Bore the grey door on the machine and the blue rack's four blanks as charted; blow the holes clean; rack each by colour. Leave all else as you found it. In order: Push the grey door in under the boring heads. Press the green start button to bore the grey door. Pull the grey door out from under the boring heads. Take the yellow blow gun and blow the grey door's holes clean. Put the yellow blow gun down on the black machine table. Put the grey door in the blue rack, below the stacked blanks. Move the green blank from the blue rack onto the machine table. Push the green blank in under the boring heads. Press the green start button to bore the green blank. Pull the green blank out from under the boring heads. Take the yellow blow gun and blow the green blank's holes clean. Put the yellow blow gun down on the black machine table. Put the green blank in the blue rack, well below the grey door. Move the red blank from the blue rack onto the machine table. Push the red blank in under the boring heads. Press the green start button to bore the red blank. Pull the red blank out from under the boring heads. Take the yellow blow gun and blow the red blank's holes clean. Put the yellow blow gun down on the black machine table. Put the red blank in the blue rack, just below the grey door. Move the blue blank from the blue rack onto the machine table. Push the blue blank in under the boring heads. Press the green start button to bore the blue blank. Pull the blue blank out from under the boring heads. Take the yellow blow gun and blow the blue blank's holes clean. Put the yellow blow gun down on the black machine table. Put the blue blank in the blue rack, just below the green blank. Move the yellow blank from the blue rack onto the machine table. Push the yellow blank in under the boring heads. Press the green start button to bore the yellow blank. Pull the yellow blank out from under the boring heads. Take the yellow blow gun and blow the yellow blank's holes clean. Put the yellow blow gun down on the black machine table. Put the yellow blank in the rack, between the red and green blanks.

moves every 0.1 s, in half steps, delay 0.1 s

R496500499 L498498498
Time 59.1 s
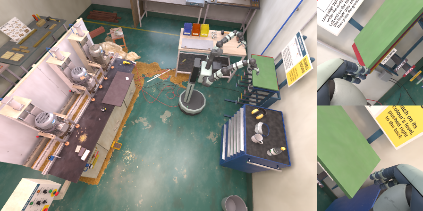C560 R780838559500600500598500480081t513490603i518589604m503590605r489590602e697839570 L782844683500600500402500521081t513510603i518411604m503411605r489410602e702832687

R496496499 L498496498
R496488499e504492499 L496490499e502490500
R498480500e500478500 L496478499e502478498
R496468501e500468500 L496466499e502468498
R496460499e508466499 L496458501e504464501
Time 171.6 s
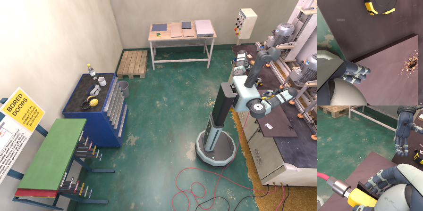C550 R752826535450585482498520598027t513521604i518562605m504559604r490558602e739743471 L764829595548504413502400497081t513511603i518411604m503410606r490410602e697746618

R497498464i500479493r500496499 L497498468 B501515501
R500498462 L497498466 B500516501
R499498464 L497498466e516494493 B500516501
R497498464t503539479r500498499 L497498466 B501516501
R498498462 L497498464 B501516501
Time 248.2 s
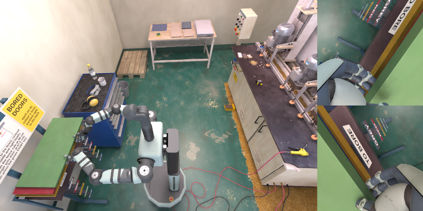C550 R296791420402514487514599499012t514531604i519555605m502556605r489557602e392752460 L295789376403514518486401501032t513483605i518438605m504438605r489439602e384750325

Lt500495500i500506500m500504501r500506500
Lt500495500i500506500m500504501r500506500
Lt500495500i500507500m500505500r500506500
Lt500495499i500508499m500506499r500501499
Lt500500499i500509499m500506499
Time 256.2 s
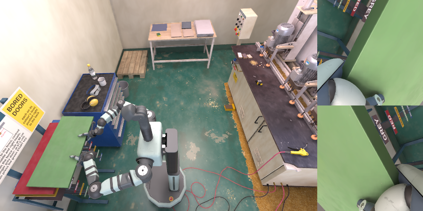C550 R310786418403481486480598502013t513531601i518557605m502557605r490556602e400759478 L308785375404482522518402501012t514471602i519446605m501446605r490447602e388755307

R579486481 L575482483
R573488483498502506500t501522489m502486494 L569480485
R557484488 L552478490
R540484492 L538478494t502472485i498527487m504518491e505510486
R524484497 L522478497e504510488
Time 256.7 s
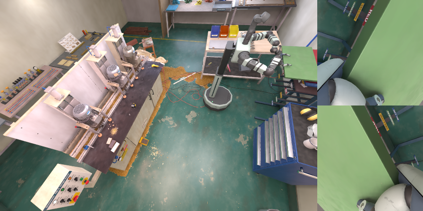C556 R848801548596481480518598492013t513531601i519556605m504556604r490556602e759776511 L864800588583482448482402505012t513470602i519445605m501446605r490447602e827771675

Le501504510
Lm497516493
Rm499487494r501490496
L492480502493502492500 B499500500
Lt504473486m498518492 B497497504
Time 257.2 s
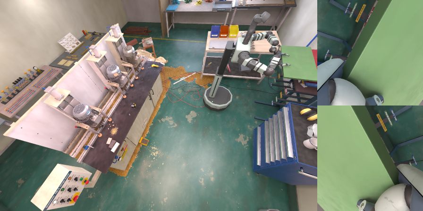C556 R846801548596481480517598493013t513531601i519556605m504556604r490556602e760776511 L863800589584482448483402505012t512470602i517445605m506445605r490446602e827772675

B493492510
Rt501521490r500491497 B489486517
B484480523
Lm503519491r500510496 B480474529
B476469535
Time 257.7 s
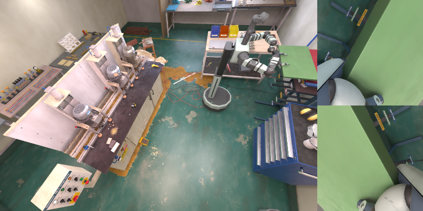C556 R844801552597482484517598493013t513531601i519556605m503556604r489556602e759776510 L859800593586482452482402504012t512470602i516445605m501446605r490446602e818772677

B473464541
B469459547
B467455552
Lt503473487m505520490 B464451556
B463449558
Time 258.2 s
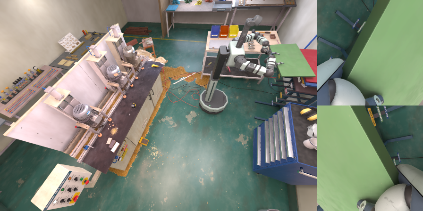C556 R834801558598482498518598496013t513531601i519556605m503556604r489555602e756776505 L843800601592482464481402501012t512470602i516445605m499446605r488447602e786772678

Lm502519491 B461447561
Lm497517493 B459445563
B458442565
Rt502520491i497474488m501486494r501490496 Lm502519491 B458441566
Lm499518492 B459443565
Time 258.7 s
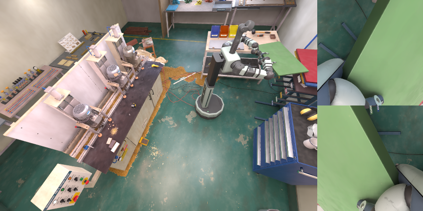C556 R815801567596482523519598500013t512531601i519556605m503556604r489556602e753776495 L812800611598482489482402497012t512470602i516445605m505445606r489447602e742772672

B459444563
Lt504474487m502519491 B460445562
R494486502 B461446561
B464450557
B466454553
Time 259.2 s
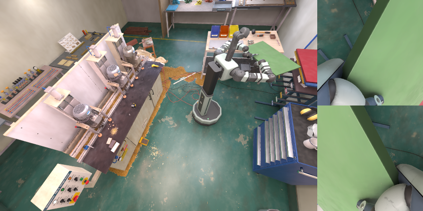C556 R795801569587482545518598505013t513530602i519556605m503556604r489555601e752776486 L782800611598482512483402492012t512470602i516445605m505446606r489447602e699772654

B468458549
B470461545
B474466539
B478471533
B483477527
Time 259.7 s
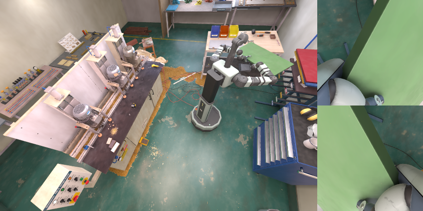C556 R780801568577481560517598508013t513530602i519556605m503556604r489555601e753776479 L760800607594482530485402490012t512470602i517445605m505446606r489447602e670772635

B486483521
B491489514
B495494507
hold
L495482497
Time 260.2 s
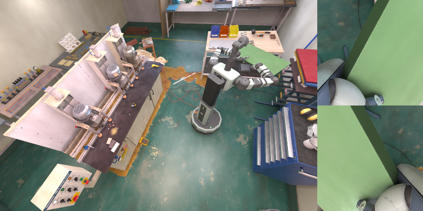C556 R775801567573481566516598510013t513530602i519556605m503556604r489555601e754776476 L752800604591482536485402489012t512471602i517446605m505446606r489447602e660772626

hold
hold
hold
R492494494500500500500 L494492493500500500500
R493506496 L492506494
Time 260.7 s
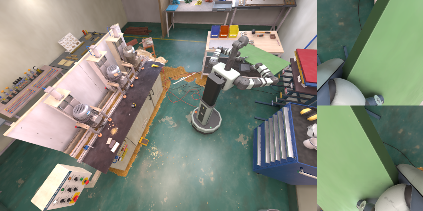C556 R775801568573481566517598509013t513530602i519556605m503556604r489555601e754776476 L752800605591482536485402489012t512471602i517446605m505446606r489447602e661772626

R493520498 L493520496502500493500
R491544498508500493500 L493542496
R489568497 L492562494
R486584496507498494500 L489580491502500491500
R486588496 L489586491501500489500
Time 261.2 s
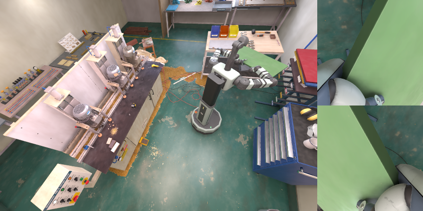C556 R775814568573484566515599507013t513530602i519556605m503556604r489555601e754781474 L752813605592485536488401489012t513471603i517446605m505446605r489447602e659778627

R488590495 L489588491
R489590497508500493500e499486552 L492584494501500489500
R494582500 L494576495
R496576499t502521490i498474487 L495570497
R494556500 L497552497501500489500
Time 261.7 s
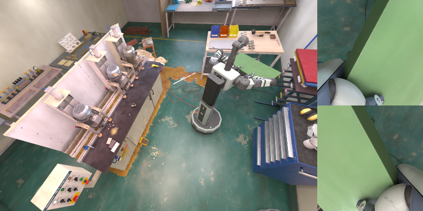C556 R773841567573483566516598508013t513530602i519556605m503556604r489555601e753783479 L750839604591483537486402489012t513471602i517446605m505446606r489447602e663781625

R494532500509500495500 L497530497
R496508501 L499504496
Ri501475489
R496492499507498496500 L499490496501502489500
R496492501509498495500
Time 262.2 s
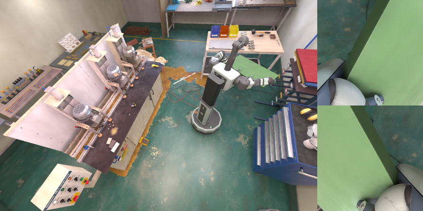C556 R773851566573481566517598509013t512530602i516555604m503556604r489555601e752786485 L749849604591482537485402489012t513471602i517446605m505446606r489447602e667784621

R498492501 L501490498501502489500t504474487i500527486m499519489r502510496
hold
L499492496501502489500
hold
hold
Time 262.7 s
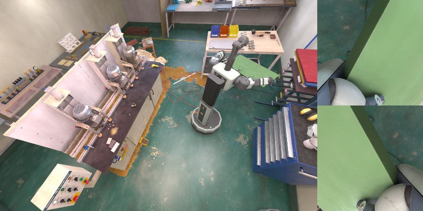C556 R773851567573480566517598511013t513530602i517555604m503555604r489555601e752786486 L749849604591480536483402489012t513471603i517446605m507446605r490447602e669783620

hold
hold
L499490498
R496490499 L499488496
hold
hold
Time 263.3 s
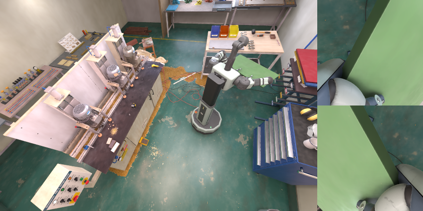C556 R772850567573480566517598511013t513530602i517555604m503555604r489555601e752786486 L749849604591480536483402489012t513471603i518446605m507446605r490447602e669783620

hold
R498492501 L501492498
B500501503
B500502507
B500503513
L498490499501500489500 B500504519
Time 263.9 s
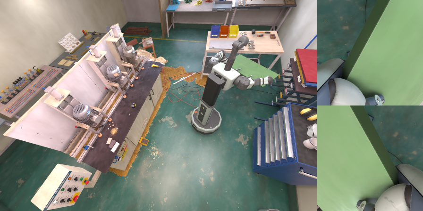C556 R772850569572480567517598511013t513530602i517555604m503555604r489555601e752785487 L748849606591480537483402488012t513471603i518446605m507446605r490447602e667783621

B500506524
B500507530
L498492499 B499508534
B499510539
B499511543
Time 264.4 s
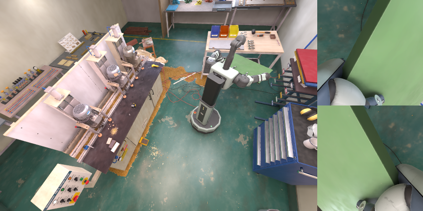C556 R762850586564480574516598513013t513530602i517555604m503555604r489555601e751785502 L734849620586479547484402487012t513470602i518446605m507445605r490446602e654783626

B499512549
L498492499502500491500t505474487i499527487m497521489r500510496 B499512553
R496492499505500496500 B499514558
B499515562
Lm500519490 B499516565
